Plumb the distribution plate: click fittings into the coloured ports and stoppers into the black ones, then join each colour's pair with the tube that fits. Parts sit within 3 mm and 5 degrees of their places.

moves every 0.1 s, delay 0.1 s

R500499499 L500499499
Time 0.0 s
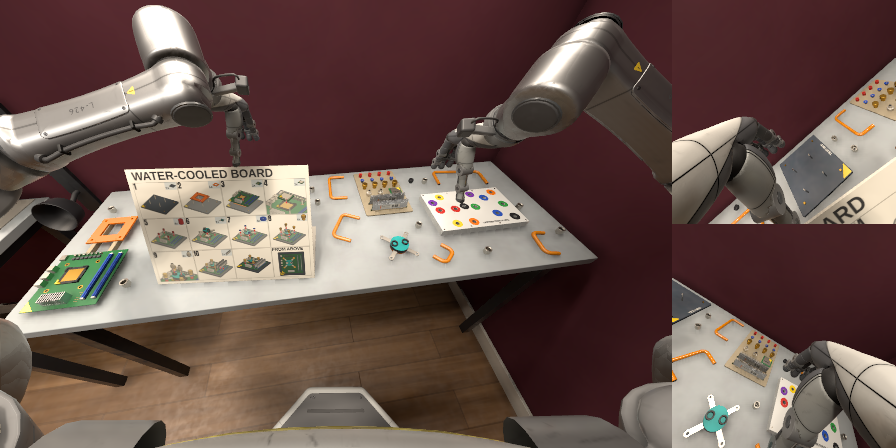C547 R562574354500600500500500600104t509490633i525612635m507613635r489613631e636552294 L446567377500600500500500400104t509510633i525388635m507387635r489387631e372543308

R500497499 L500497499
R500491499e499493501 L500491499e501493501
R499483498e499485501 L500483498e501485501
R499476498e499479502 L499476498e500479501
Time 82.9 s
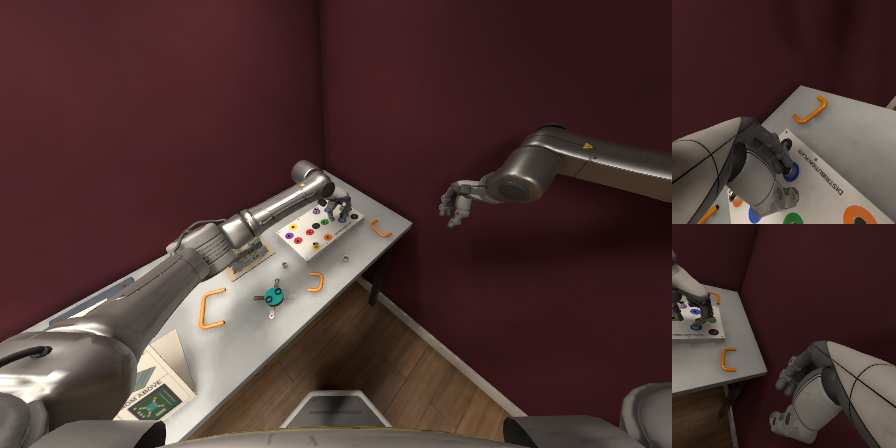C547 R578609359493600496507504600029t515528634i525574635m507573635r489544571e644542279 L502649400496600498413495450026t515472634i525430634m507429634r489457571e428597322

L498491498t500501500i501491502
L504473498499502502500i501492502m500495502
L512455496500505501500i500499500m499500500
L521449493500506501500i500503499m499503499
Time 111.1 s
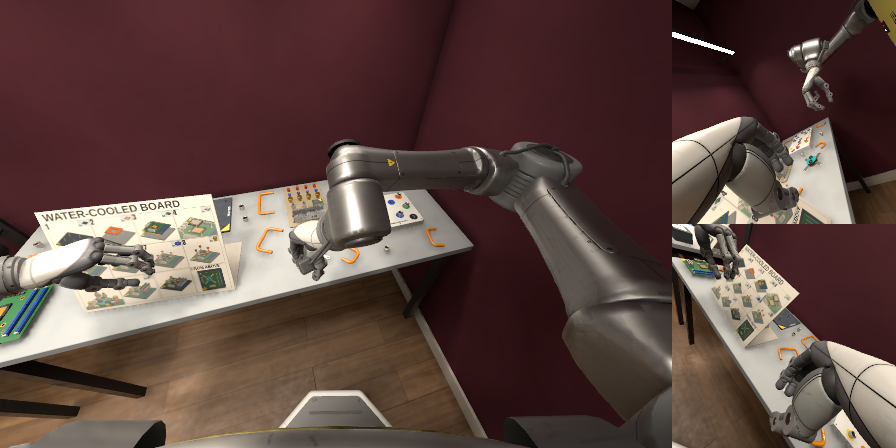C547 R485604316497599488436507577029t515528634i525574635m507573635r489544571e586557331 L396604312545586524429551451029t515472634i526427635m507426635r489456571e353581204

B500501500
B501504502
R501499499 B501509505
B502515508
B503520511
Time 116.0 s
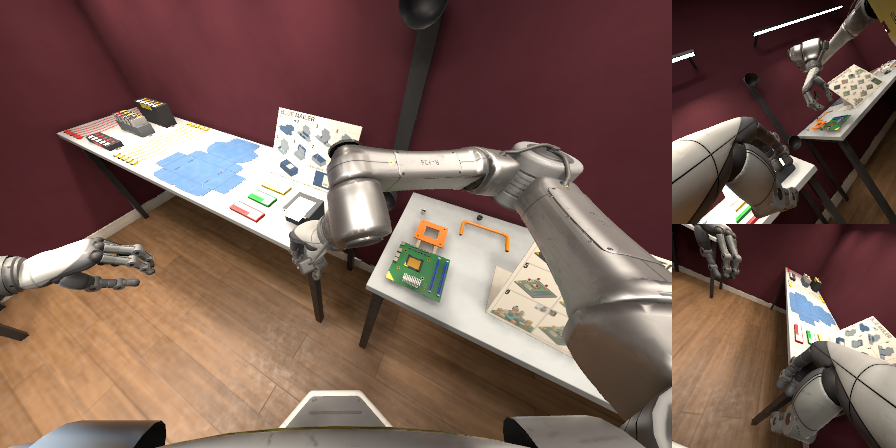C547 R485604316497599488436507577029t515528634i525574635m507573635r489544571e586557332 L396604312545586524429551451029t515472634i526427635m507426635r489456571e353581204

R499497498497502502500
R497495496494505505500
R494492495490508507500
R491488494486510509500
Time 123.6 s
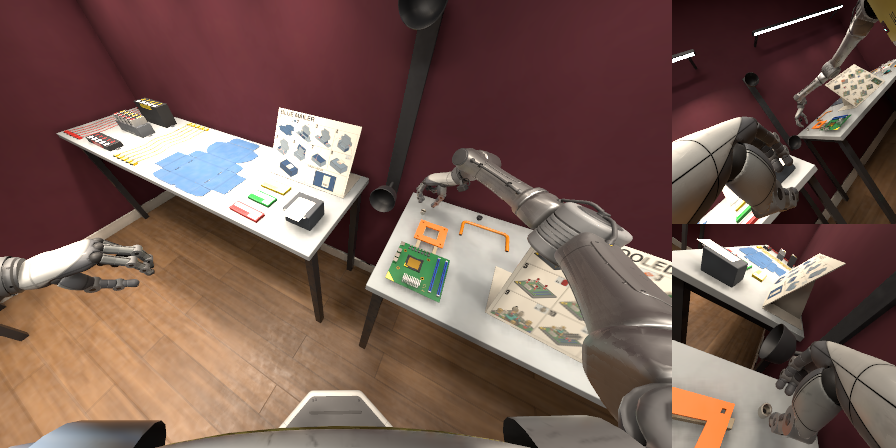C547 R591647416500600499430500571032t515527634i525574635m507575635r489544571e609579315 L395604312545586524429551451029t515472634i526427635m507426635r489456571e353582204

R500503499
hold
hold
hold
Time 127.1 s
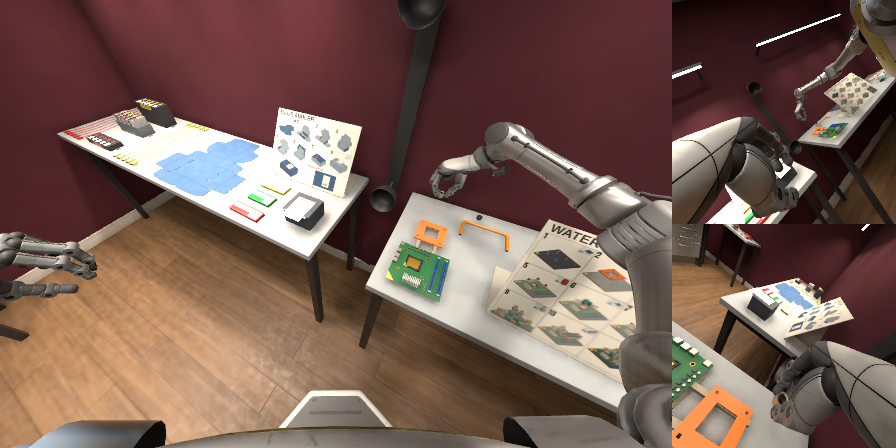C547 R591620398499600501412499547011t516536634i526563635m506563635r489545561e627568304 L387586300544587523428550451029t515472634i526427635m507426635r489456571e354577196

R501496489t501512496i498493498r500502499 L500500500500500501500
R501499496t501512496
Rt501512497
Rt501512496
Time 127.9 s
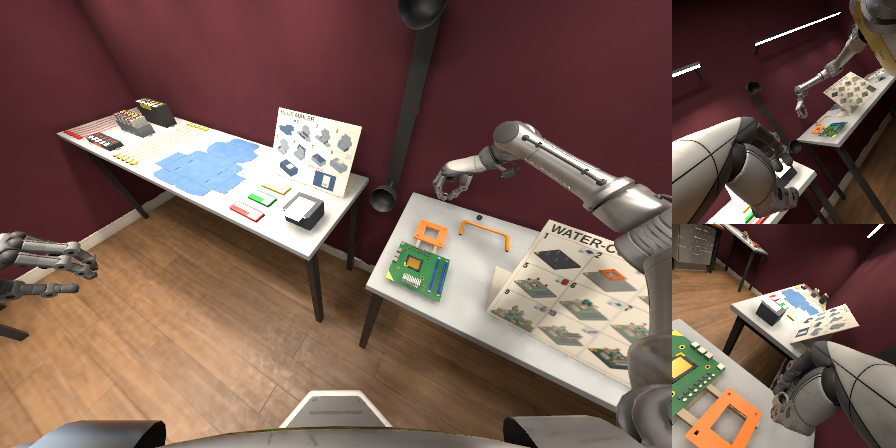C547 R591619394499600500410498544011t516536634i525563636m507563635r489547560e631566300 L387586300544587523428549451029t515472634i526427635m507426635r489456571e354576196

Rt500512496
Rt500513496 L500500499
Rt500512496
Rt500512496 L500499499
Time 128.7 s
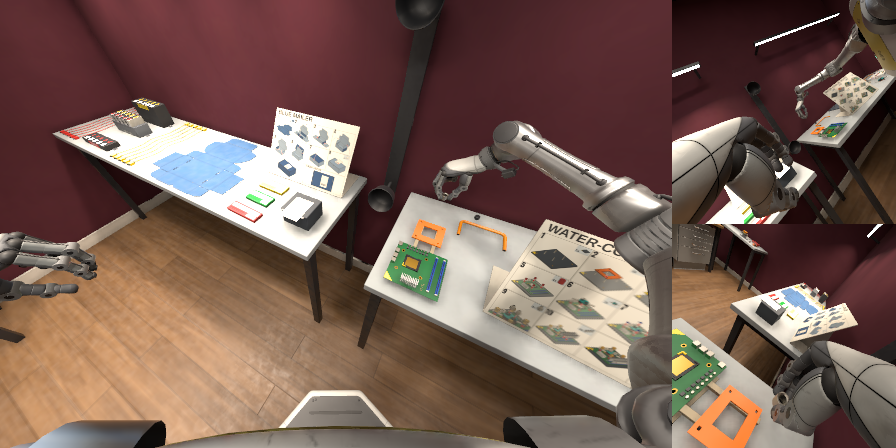C547 R592618394499600500410499544011t516536634i525563636m507563635r489547560e631566300 L387586300544587523428550451029t515472634i526427635m507426635r489456571e355576195

Rt500512497 B503471477
Rt500512496 B504464472
Rt500512496 B504457467
Rt500512496 B504451462
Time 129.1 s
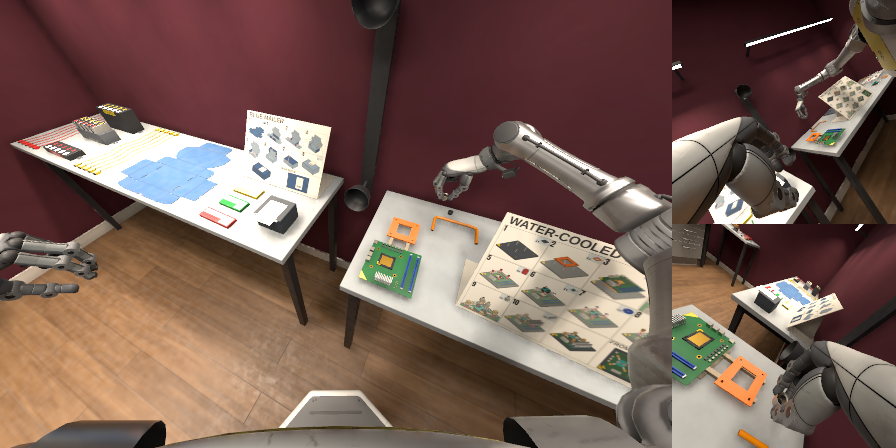C547 R592619394499600500410499544011t516536634i525563636m507563635r489547560e628566301 L388586300544587523428549451029t515472634i526427635m507426635r489456571e353576194

Rt500512496 B505446457
Rt500512496 B505441453
Rt499512497 B505437451
Rt499512497 B505433448
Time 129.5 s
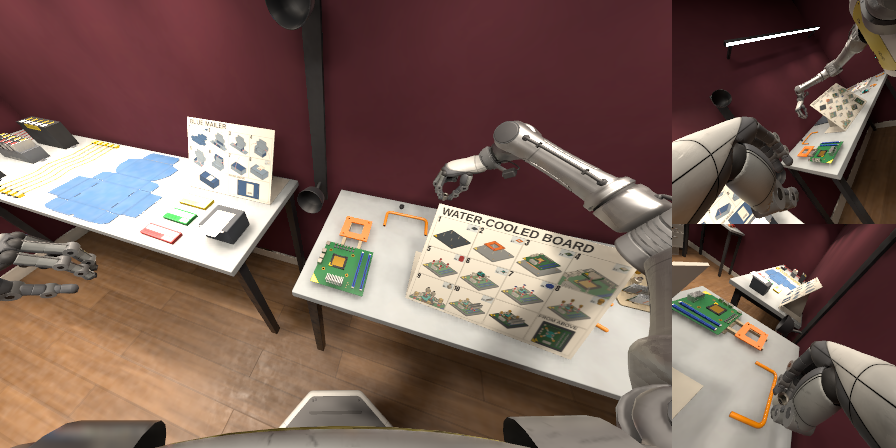C547 R592619394499600500410499544011t516536634i525563636m507563635r489547560e631566299 L387586300544587523428549451029t515472634i526427635m507426635r489456571e355576195

Rt499512497 B506431446
Rt499512496 B506429445
Rt499512496 B505428444
Rt499512496 B505428443
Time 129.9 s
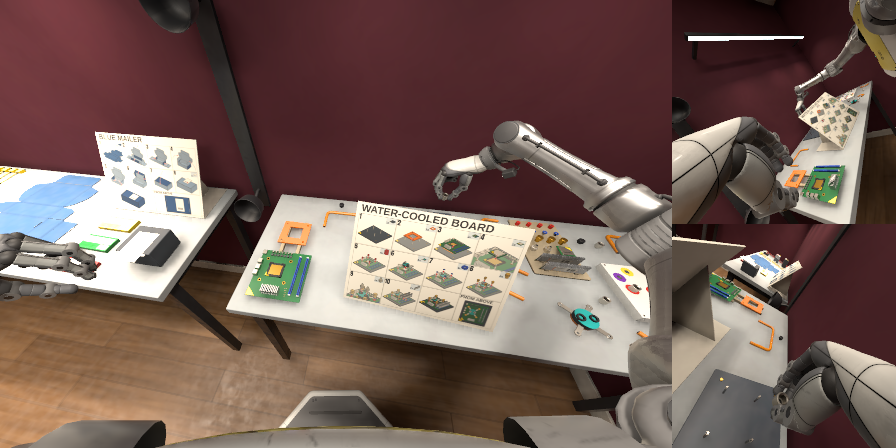C547 R591619394499600500410499544011t516536634i525563636m507563635r489547560e625566301 L387586300544587523428549451029t515472634i526427635m507426635r489456571e351576192

Rt499512496 B505429444
Rt499512496 B505430446
Rt499512496 B505432447
Rt499512496 B505436450
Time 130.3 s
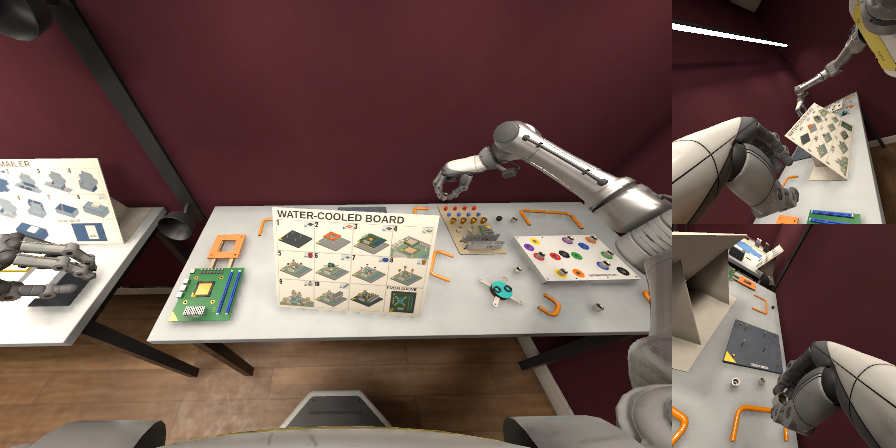C547 R591619394498600500410498544011t516536634i525563636m507563635r489547560e625566301 L387586300544587523428549451029t515472634i526427635m507426635r489456571e351576192

Rt499512496i499493497 B505440453
Rt499512496 B505444456
Rt499512497 B505450460
Rt499512497 B504456465
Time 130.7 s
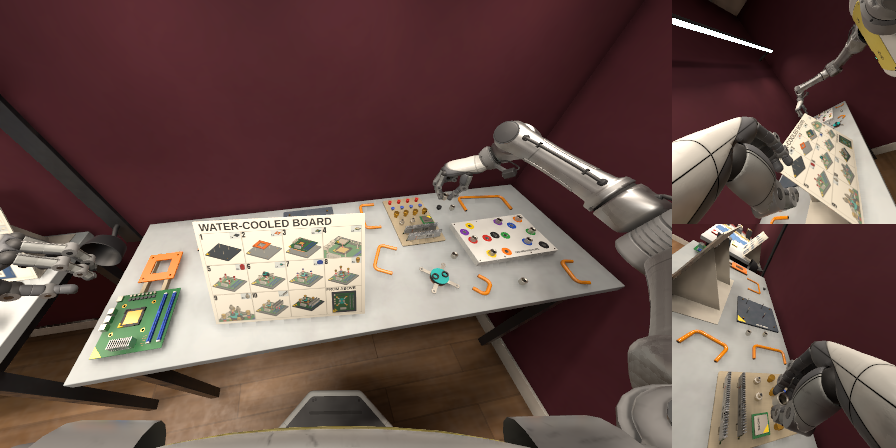C547 R591619394498600500410498544011t516536634i526562635m507563635r489547560e626566301 L387586300544587523428549451029t515472634i526427635m507426635r489456571e352576193

Rt499512497 B504462470
Rt499512496 B503468475
Rt499512496 B503476481
Rt499512496 B502483487
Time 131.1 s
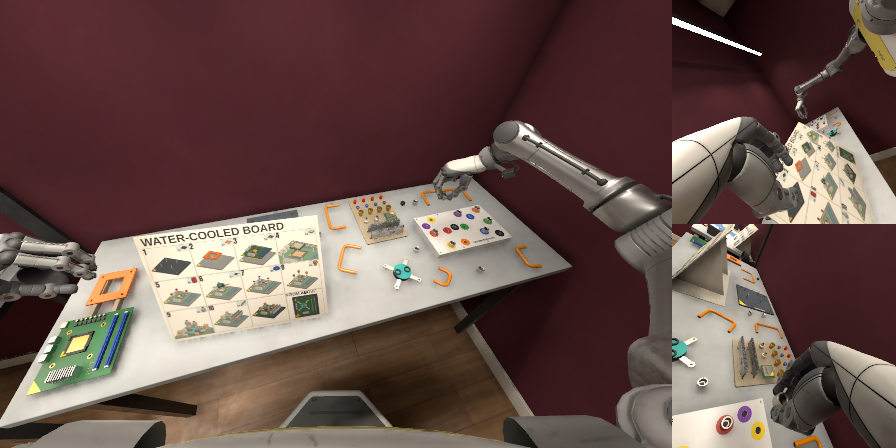C547 R591619394498600500410498544011t516536634i526562635m507563635r489547560e628566300 L387586300543587523428549451029t515472634i526427635m507426635r489456571e352576194

Rt499512496 B501491493
Rt499512496
Rt499512496
Rt499512497
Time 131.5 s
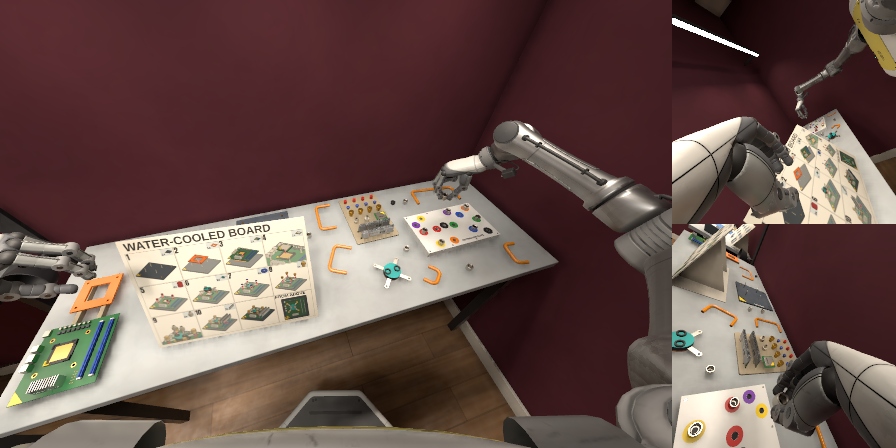C547 R591619394498600500410498544011t516536634i526562635m507563635r489547560e630566300 L387586300544587523428549451029t515472634i526427635m507426635r489456571e354576196

Rt498512497
Rt498512497
Rt498512496
Rt498512496
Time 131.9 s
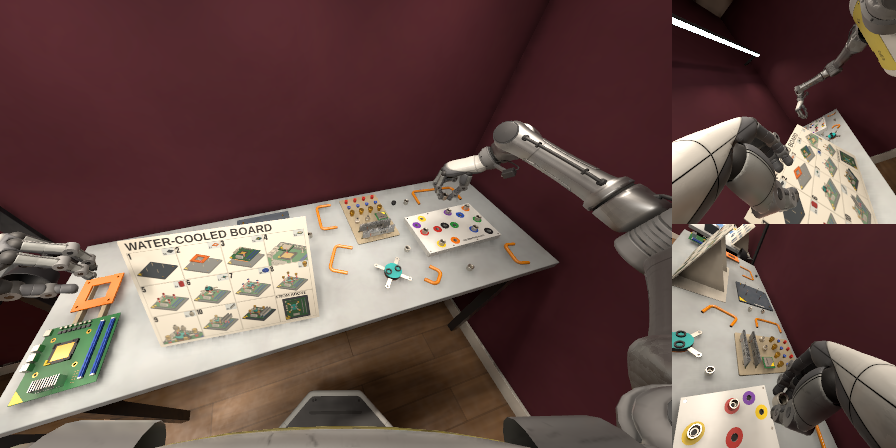C547 R591619394498600500410498544011t516536634i526562635m507563635r489547560e630566300 L387586300544587523428549451029t515472634i526427635m507426635r489456571e354576196

Rt498512496
Rt498512496
Rt498512496
R501503498500501500500t498512496
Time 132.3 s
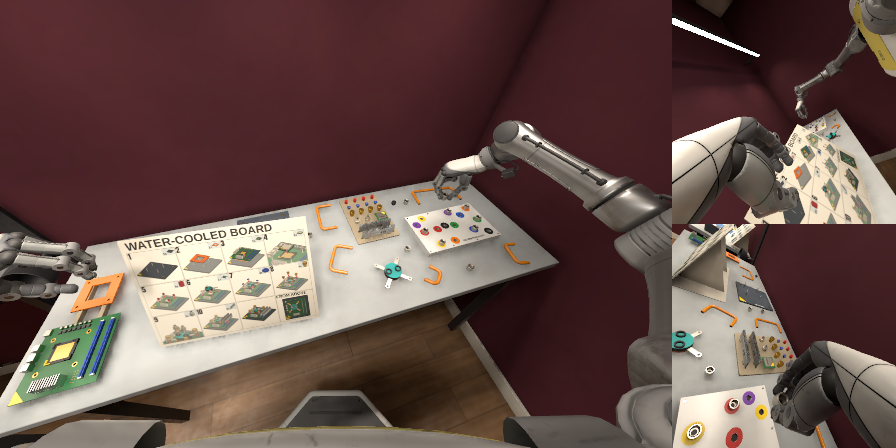C547 R591619394499600500410498544011t516536634i526562635m507563635r489547560e631566300 L387586300544587523428549451029t515472634i526427635m507426635r489456571e354576196

R503512496500504500500t498512496
R505523494500507500500t498512497
R507534491500510499500t498512497
R508539490500512499500t498512496
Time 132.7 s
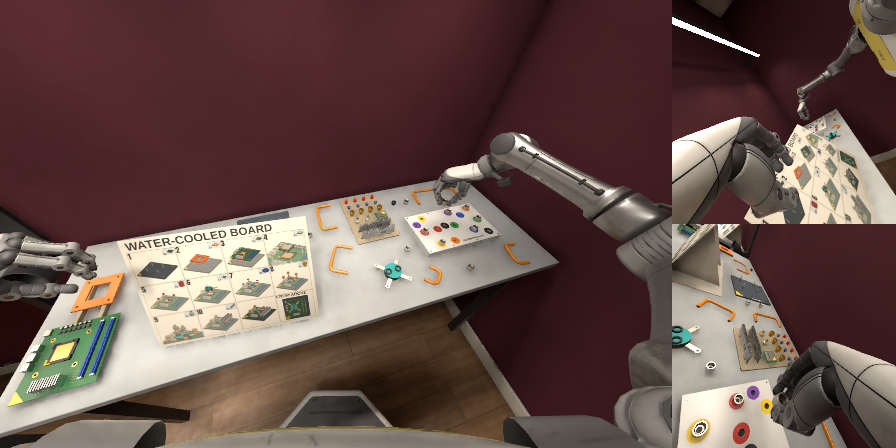C547 R593626393499600500414499551011t516536634i526562635m507563635r489547560e632569297 L387586300544587523428549451029t515472634i526427635m507426635r489456571e354576196

R508539491500512499500t498512496
R506533493500509500500t498512496
R503525496500506500500t498512496
R501516498t498512496
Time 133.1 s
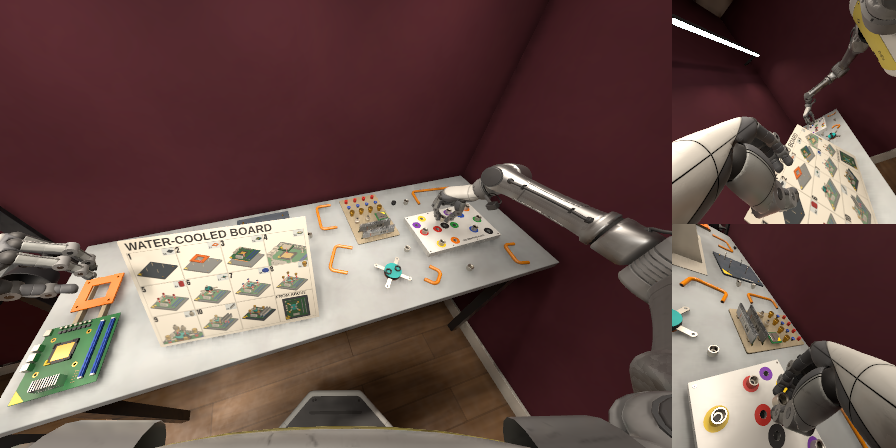C547 R595642389500600499423500563011t516536634i526562635m507563635r489547560e634576292 L387586300544587523428549451029t515472634i526427635m507426635r489456571e354576196

Rt498512496
Rt498512497
R501498499501500500500t498512497
Rt498512496
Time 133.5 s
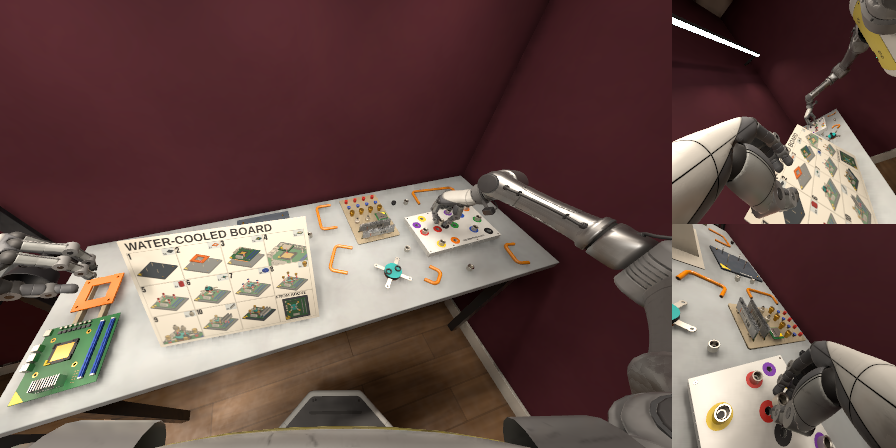C547 R595645389500600500423500564011t516536634i526562635m507563635r489547560e633578291 L387586300544587523428549451029t515472634i526427635m507426635r489456571e354576196

Rt498512496
R500502499t498512496
R501507499500500501500t498512496
R502511500t498512496e497503501
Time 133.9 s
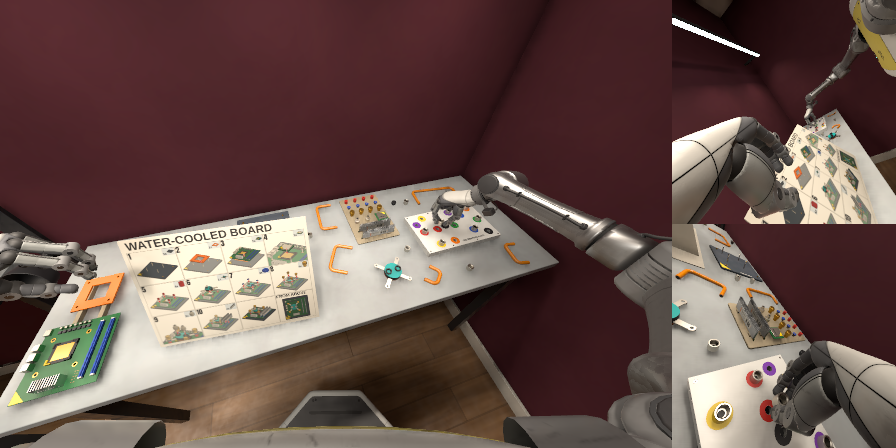C547 R596646389500600500423500564011t516536634i526562635m507563635r489547560e634578291 L387586300544587523428549451029t515472634i526427635m507426635r489456571e354576196

R502511500501500501500t498512496
R500509499t498512497
R500506499t498512497
R500505499t498512496
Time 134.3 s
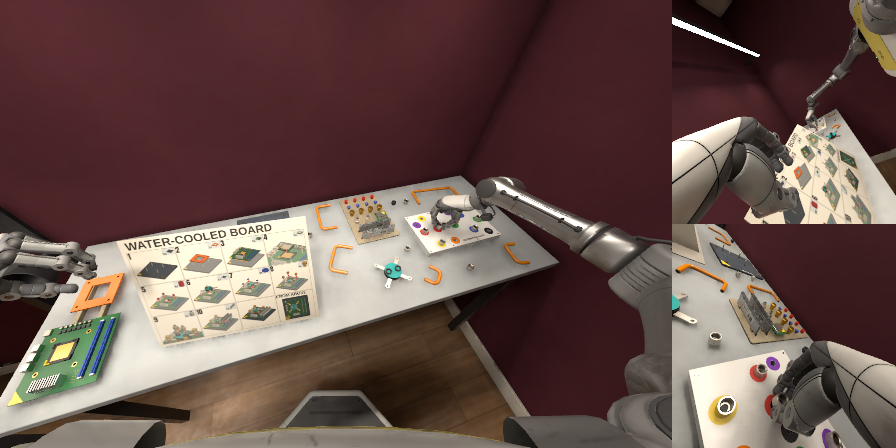C547 R596651390499600501423498564011t516536634i526562635m507563635r489547560e632580291 L387586300544587523428549451029t515472634i526427635m507426635r489456571e354576196

R500504499t498512496
R500503499t498512496
R501502499t498512496
R501502499t498512496
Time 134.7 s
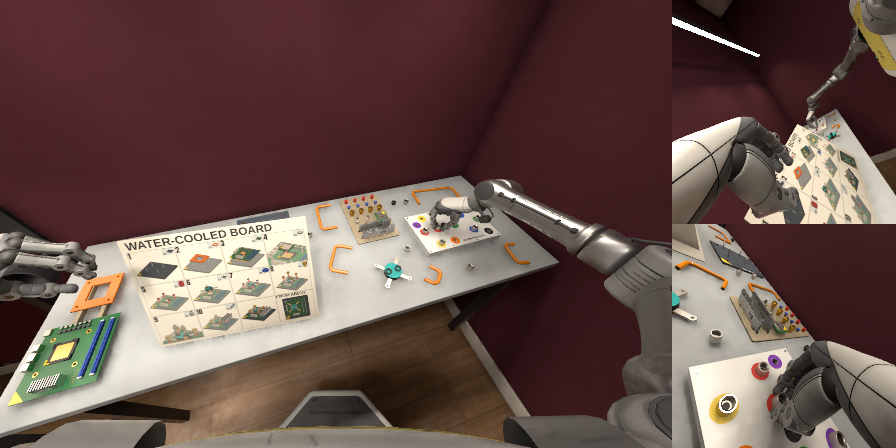C547 R596652390498600501423498564011t516536634i526562635m507563635r489547560e632581291 L387586300544587523428549451029t515472634i526427635m507426635r489456571e354576196

Rt497512496
Rt497512497
Rt497512497
Rt497512497
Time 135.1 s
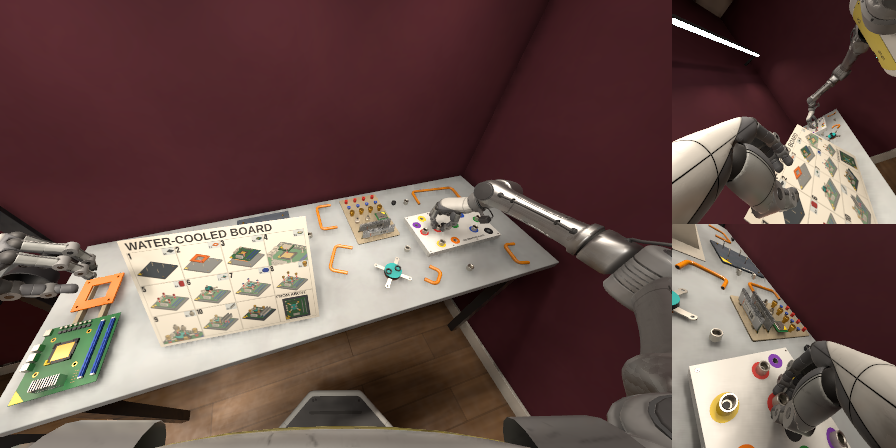C547 R596652390499600501423498564011t516536634i526562635m507563635r489547560e632581292 L387586300544587523428549451029t515472634i526427635m507426635r489456571e354576196

R500500499500499500500t498507498i499496499m500497499
R500500499500497500500t500501500i500499500m500499500
R500500499500496500500t500499500i500501500m500501500
hold
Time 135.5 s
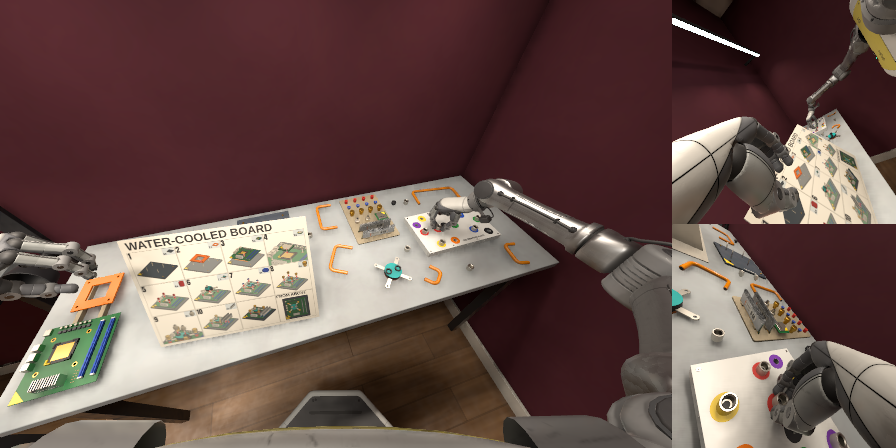C547 R596652390499600501422499562012t516535634i526563635m507564636r489547560e632581292 L387586300544587523428549451029t515472634i526427635m507426635r489456571e354576196

Rt500499499i500501499m500501499
R501500499t500498500i500501500m500501500
Rt499495500i500505500m500505500
R500498499t499491500i500510500m500510500r500498505
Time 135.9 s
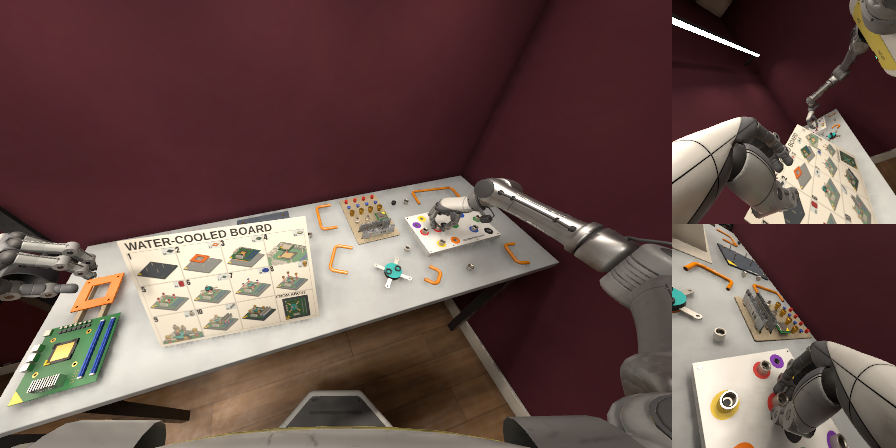C547 R596652390499600500421499561015t516534634i526565635m507566635r489547560e631581293 L387586300544587523428549451029t515472634i526427635m507426635r489456571e354576196

R500494499500501500500t498490500i500507500m500507500r500497507
R500489499500503499500t499495500r500497507
R503486497499504497500t500501500r500499505
R509487493496502495500r500500504
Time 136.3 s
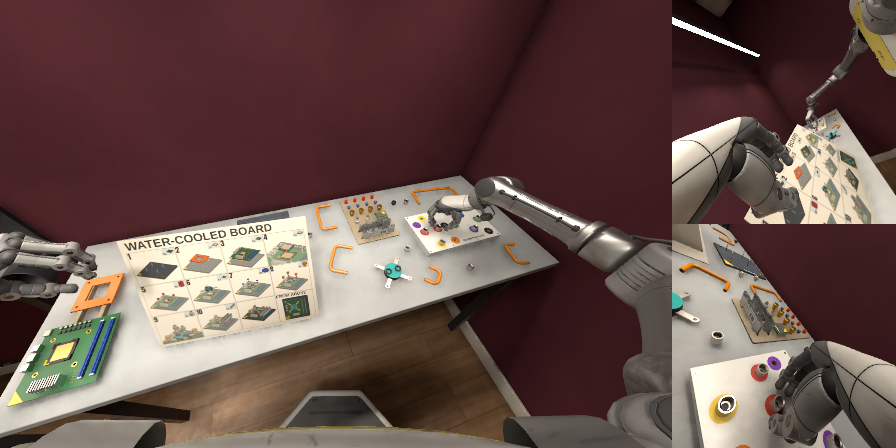C547 R596650389500600500423500563032t514525634i526573635m507573635r489544568e632580292 L387586300544587523428549451029t515472634i526427635m507426635r489456571e354576196

R511492491496501495500t500503500r500500503
R508498493
R505503495499500499500
R502507498
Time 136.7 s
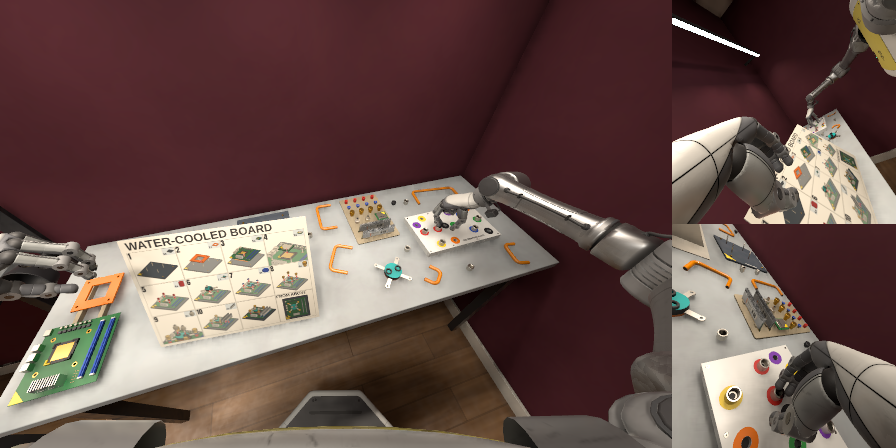C547 R600647387505600496424507565029t515528634i526573635m507573635r489544571e634576291 L387586300544587523428549451029t515472634i526427635m507426635r489456571e354576196

R500510499
R501513499
R501516498i499502501
Ri499504502
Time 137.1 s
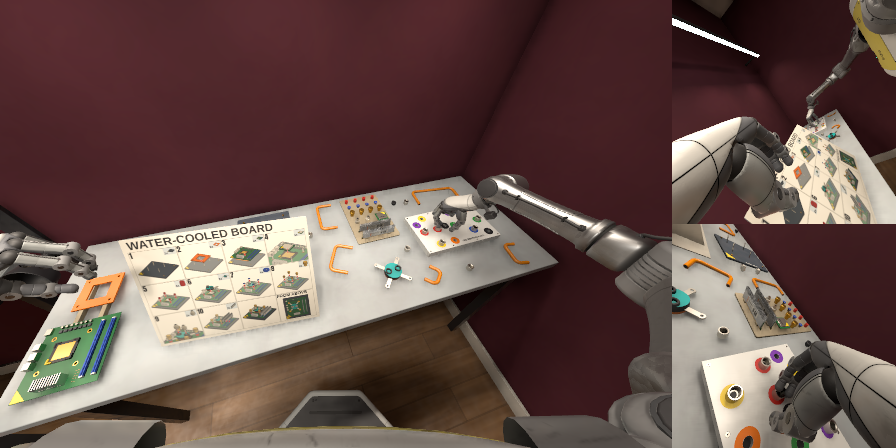C547 R600649388505600497424506565025t515528634i526570634m506571634r489544571e634578292 L387586300544587523428549451029t515472634i526427635m507426635r489456571e355576197

Rm501505502
R504514497i500507503
Ri501509503m501506502
R504509497i501510503m501507503
R502499498i501510503m500507503
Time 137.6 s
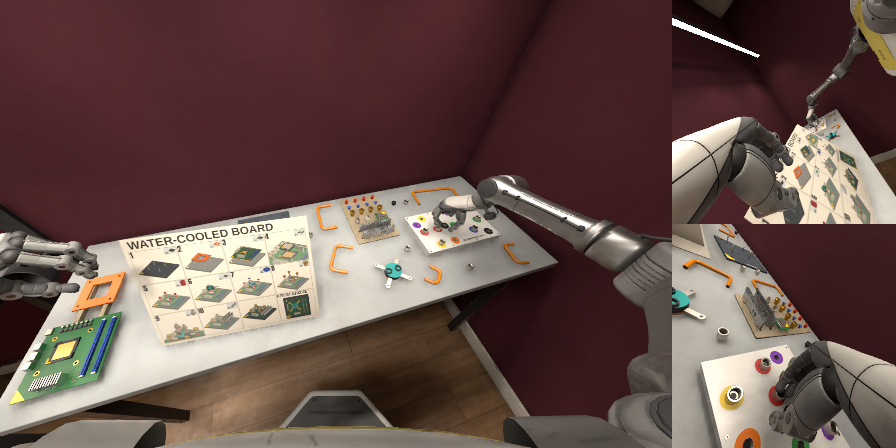C547 R600649388504600497424505564025t515528634i525569634m507571634r489544571e634578292 L387586301544587523428549451029t515472634i526427635m507426635r489456571e355576197

R493488499498501499500t500498501i501512503m500508503
R477477502499503501500i501510502
R464475503500506502500t500499500i500500499m500499499e498490507
R454485503500507502500i500495498m500496498
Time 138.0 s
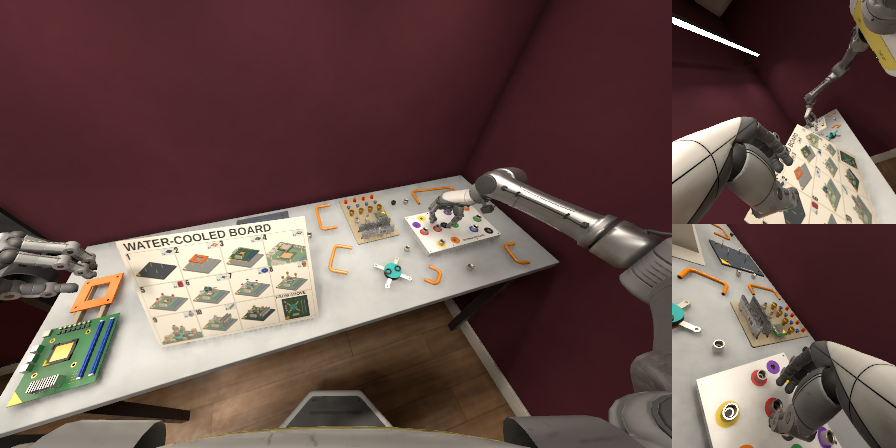C547 R593643387503600495426506567037t515527635i526581637m507579637r489544571e634576291 L387586300544587523428549451029t515472634i526427635m507426635r489456571e354576196

R449495505499508503500i500495499
R447500506499508503500i500497500
R449500506499508503500
R449500505500508503500
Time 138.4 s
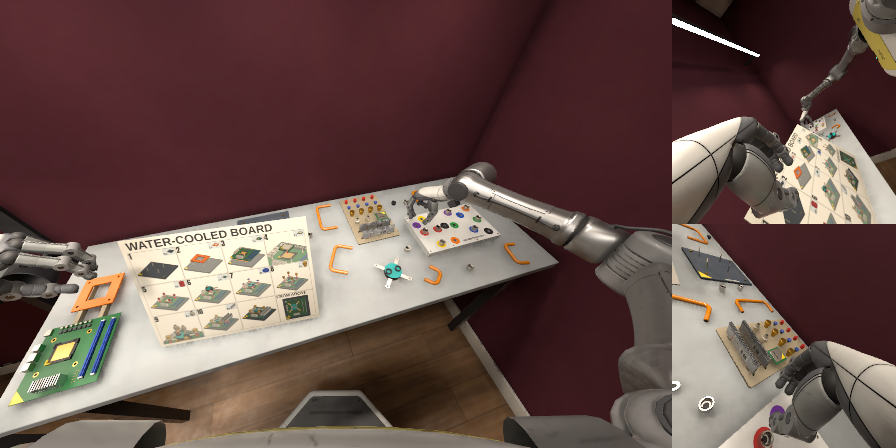C547 R571641390499600493434505575032t515527634i526575636m507575635r489544571e629578297 L387586300544587523428549451029t515472634i526427635m507426635r489456571e354576196

R448499505500508504500
R448499504500508504500
R449499504500507503500
R449499505500507503500
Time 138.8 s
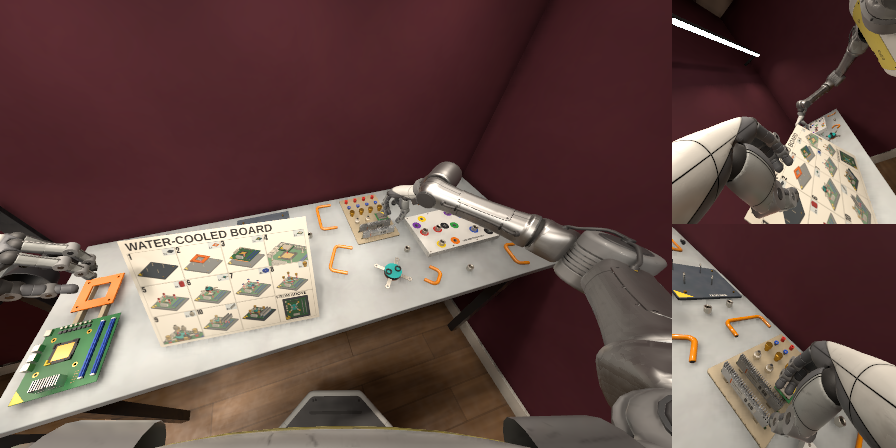C547 R549641393493600493443502582032t515527634i526575636m507575635r489544571e620585304 L387586300544587523428549451029t515472634i526427635m507426635r489456571e355576196

R449500506499508503500
R449500505499508503500
R450499505500508503500e464513516
R449499505500508503500e462511515
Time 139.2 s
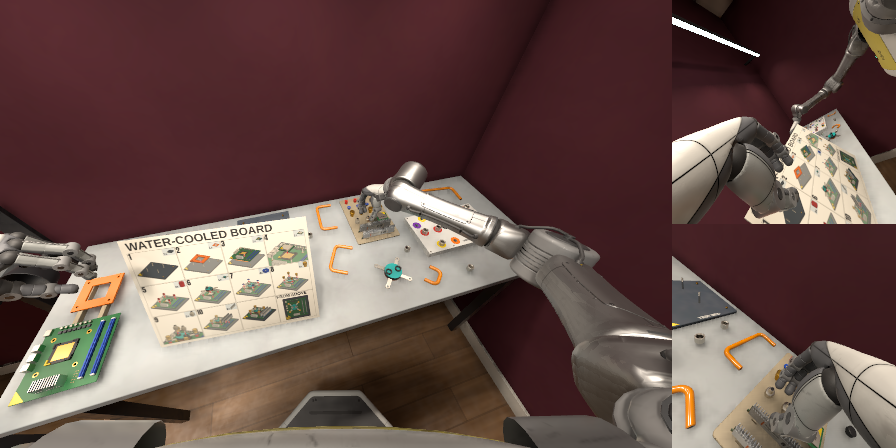C547 R523641396488599492455501589032t515527634i526575636m507575635r489544571e602593313 L387586300544587523428549451029t515472634i526427635m507426635r489456571e355576196

R450500505500508503500e460511514
R449499505500508503500
R449499504500508503500
R449499504500508503500
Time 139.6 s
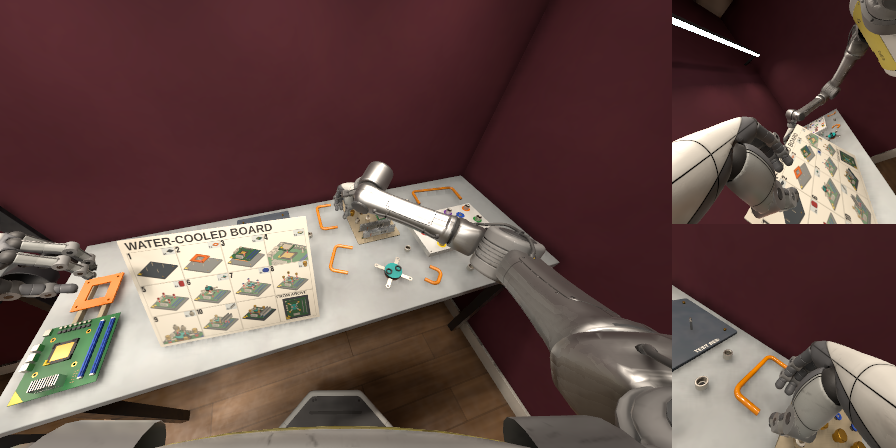C547 R503641399483598493464501593032t515527634i526575636m507575635r489544571e589596317 L387586300544587523428549451029t515472634i526427635m507426635r489456571e355576196

R449499505500508503500
R449499505500508503500
R452503504500507503500
R459511503500507503500
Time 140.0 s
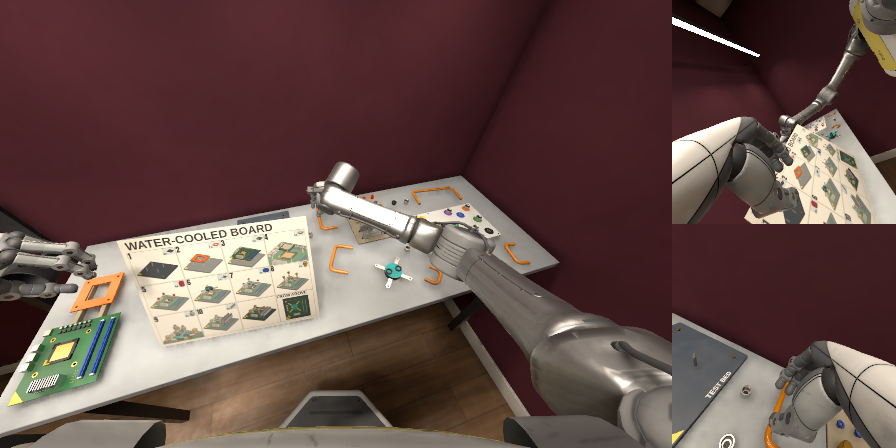C547 R478641402478597494477501597032t515527634i526575636m507575635r489544571e563599321 L388586300544587523428549451029t515472634i526427635m507426635r489456571e355576196

R471517503501506503500e466503497
R485519501501504502500
R496515500
R501508499
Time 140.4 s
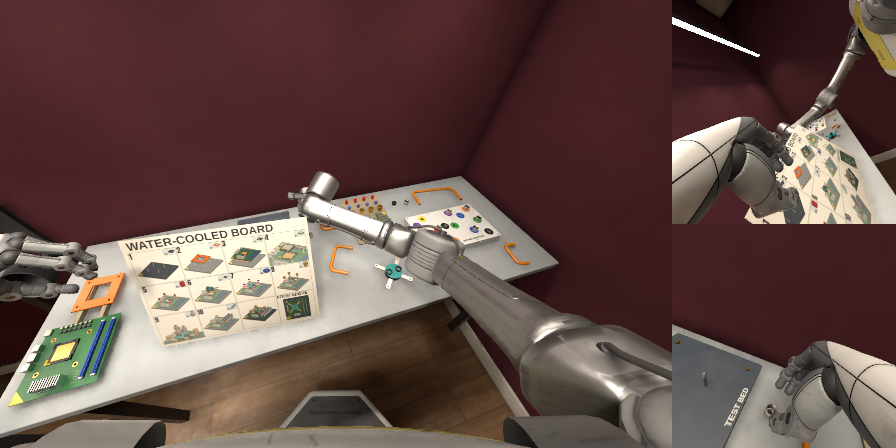C547 R469649403475597495483501598032t515527634i526575636m507575635r489544571e554600320 L388586300544587523428549451029t515472634i526427635m507426635r489456571e355576195

hold
hold
hold
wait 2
R502499500
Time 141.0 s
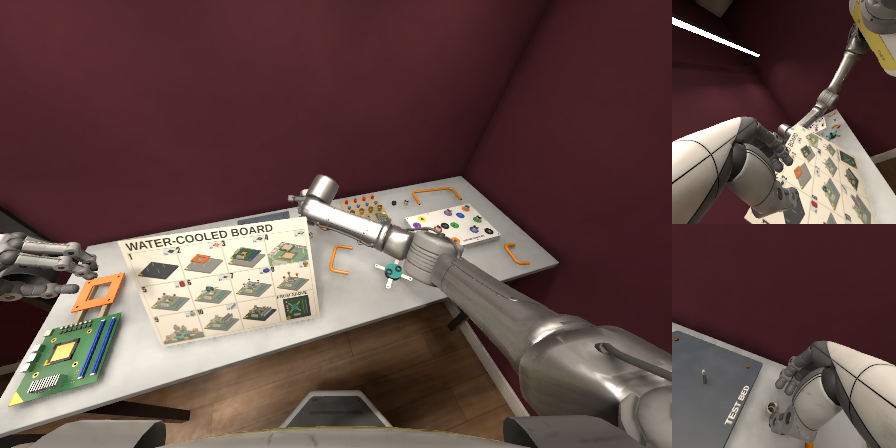C547 R469650403475597496483500599032t515527634i526575636m507575635r489544571e553601320 L388586300544587523428549451029t515472634i526427635m507426635r489456571e355576195

hold
R502499499
hold
hold
R501502499
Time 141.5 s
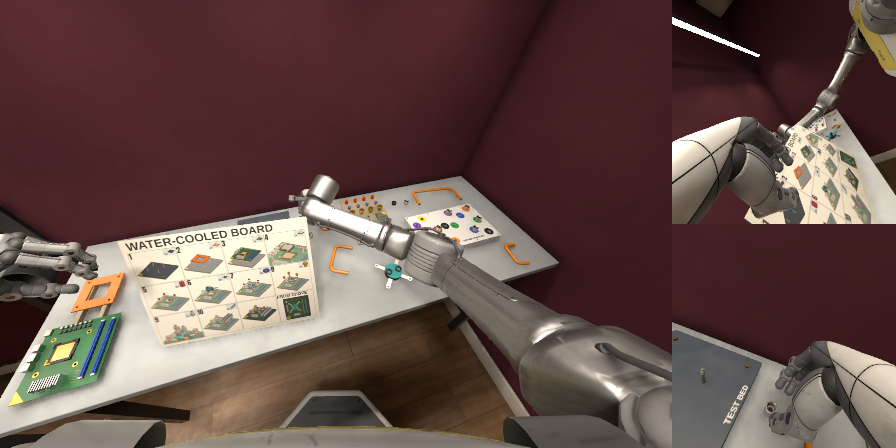C547 R470650403475597496483500598032t515527634i526575636m507575635r489544571e553601320 L388586300544587523428549451029t515472634i526427635m507426635r489456571e355576195

R501506499
R500510499
R498512499t500501500i500497500m500498500
R498512498t501504500i500493500m500495500
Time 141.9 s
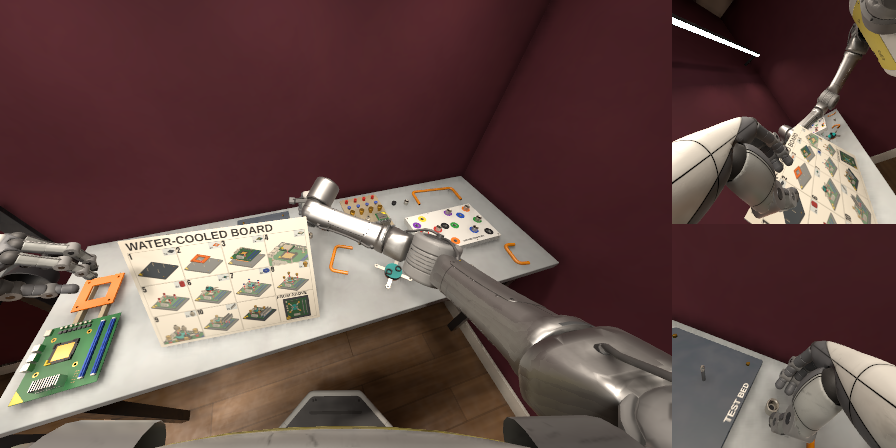C547 R470653403475597495483500598032t515527634i526575636m507575635r489544571e552602319 L388586300544587523428549451029t515472634i526427635m507426635r489456571e355576195

R498510498i500493500m500495500
R499507498t501504500i500493499m500495500
R500503499t501504500i500493499m500495500
Ri500494500m500495500
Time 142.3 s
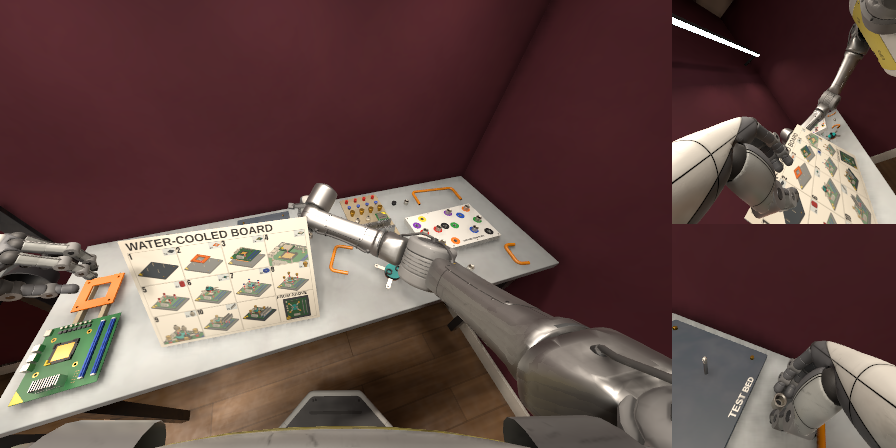C547 R468658403475597495483500598019t515531634i526566635m507569635r489544571e550604318 L388586300544587523428549451029t515472634i526427635m507426635r489456571e355576195

Rt501504500i500495500m500495500
R501499499t500499500i499501500m500495500
Rm500494500
R501498499m500497500
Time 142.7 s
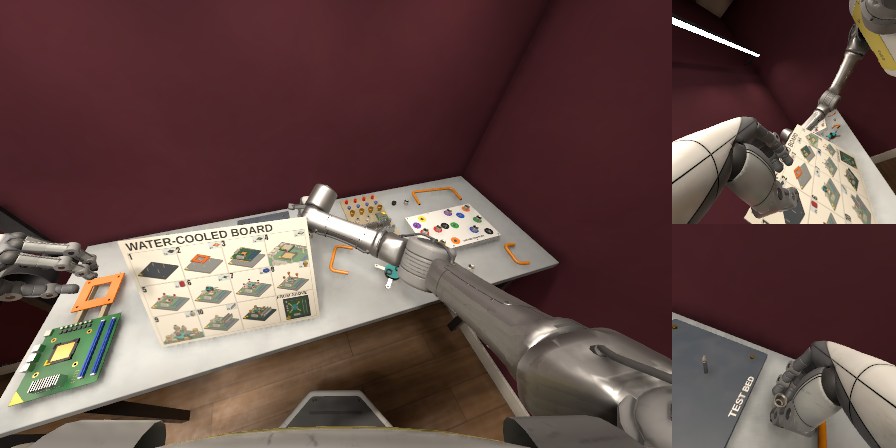C547 R468658403475597496483500598014t516532635i526563636m507563636r489544571e550604318 L388586300544587523428549451029t515472634i526427635m507426635r489456571e355576196

R501489499t501508499i500495499m500499499
R503477499t501511498i500493499r500500497
R510465499500502500500t501507499i500495499m499499499
R518460499500504500500i499494498m499497498r500500497e521490509
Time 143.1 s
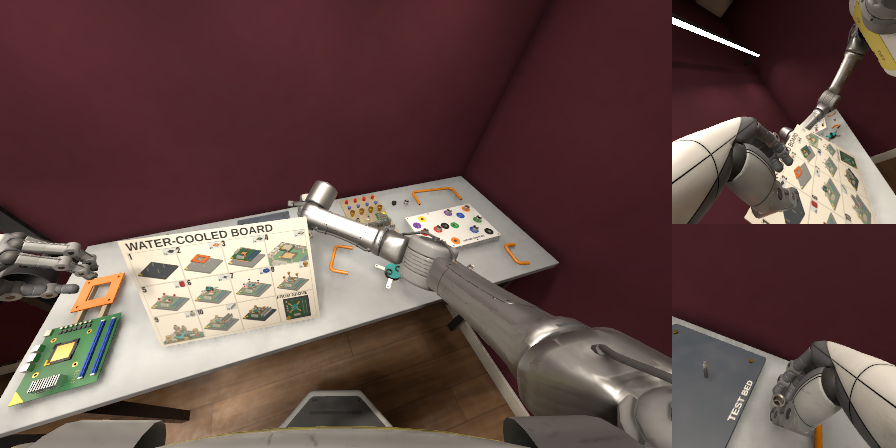C547 R469653403475597496483500599012t516534634i526563636m507561635r489544570e551603318 L388586300544587523428549451029t515472634i526427635m507426635r489456571e355576195

R533470499500506500500t500506499i498493498m500498499r500500497e530495505
R546485499500506500500t501508498m500498499r500500497e536502498
R553495500499506500500t501510497i498493498r500500497e538505494
R554498500499506500500t501511496i498492497m500498499r500501497e537505492
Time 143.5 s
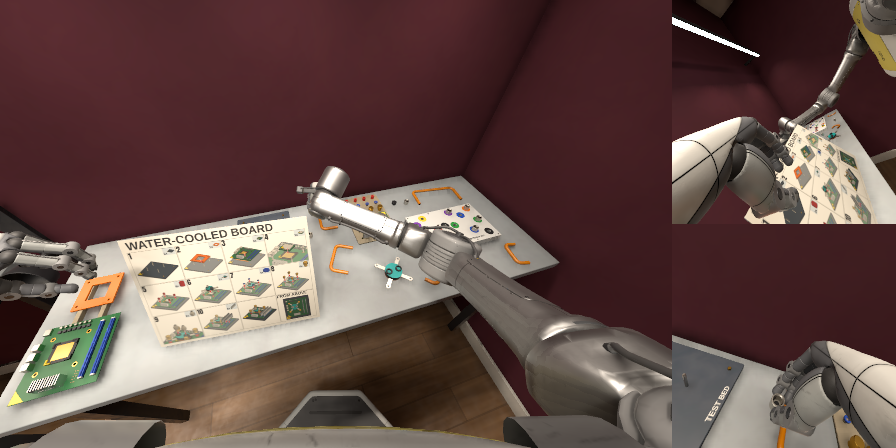C547 R481641403475597498491499600011t516534635i526563636m507560634r489544566e565601319 L388586300544587523428549451029t515472634i526427635m507426635r489456571e355576196

R553500499499507500500t501512497i498491497m500497499r500501497e536505490
R553499500500507500500t501513496r500501497e535503489
R553499500500506500500t501513497i498490497r500501498e534502489
R553499500500506500500t501513496e533501488
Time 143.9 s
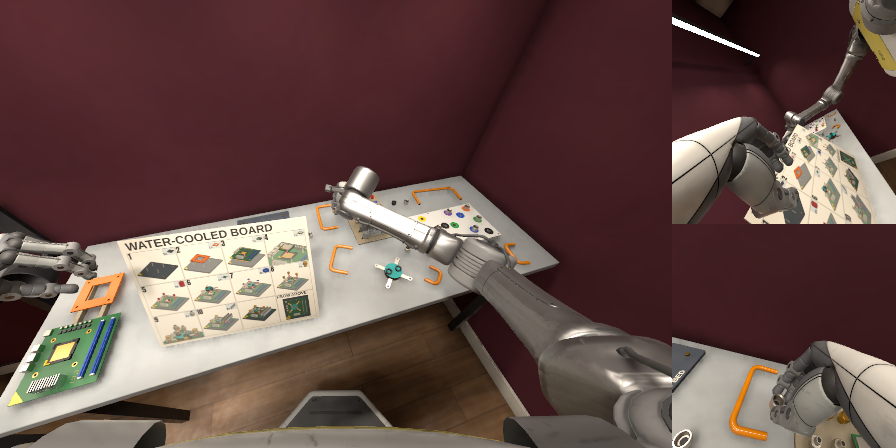C547 R504641403474597500501500600010t516534634i526563636m507560634r489545562e581604315 L387586300544587523428549451029t515472634i526427635m507426635r489456571e355576195

R553500499499506500500t501513496i498490496r500502499e532500488
R552499499500506500500t501513496e530499487
R552500499500507500500t501513496e529498486
R553499500500507500500t501513496
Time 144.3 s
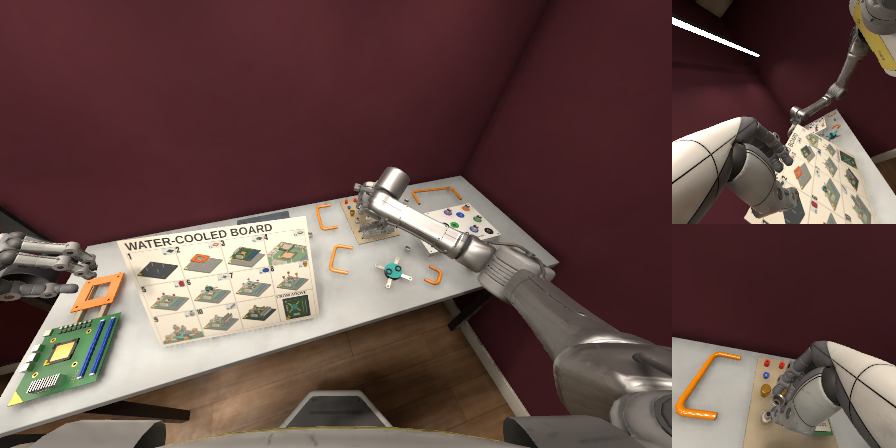C547 R529641403474597503511500599010t516535634i526563636m507559634r489547560e599604307 L387586300544587523428549451029t515472634i526427635m507426635r489456571e355576196

R552499500500506500500t501513496
R553500500500506499500t501512496
R553499500500507499500t501512496
R552499499500507500500t501512497e525492487
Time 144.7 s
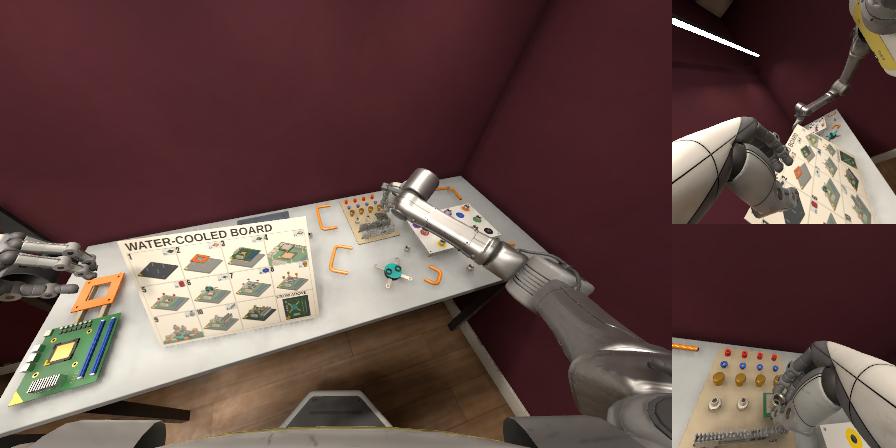C547 R552641403475597505521500598010t516535634i526563636m507559634r489547560e610603300 L387586300544587523428549451029t515472634i526427635m507426635r489456571e355576196

R552499499500506500500t501513497
R552500499500506500500t501513497
R549500500500506500500t501513497
R544503500500506500500t501513496
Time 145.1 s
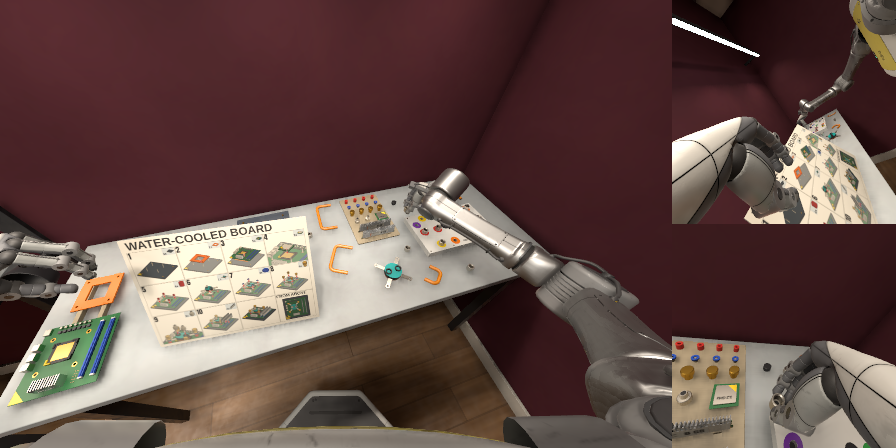C547 R574641403475597508530500595010t516534634i526563636m507559634r489547560e619599294 L387586300544587523428549451029t515472634i526427635m507426635r489456571e354576196

R531506500500504500500t501513496
R518510499500502499500t501513496
R508507499t501513496
R502502499t501513496
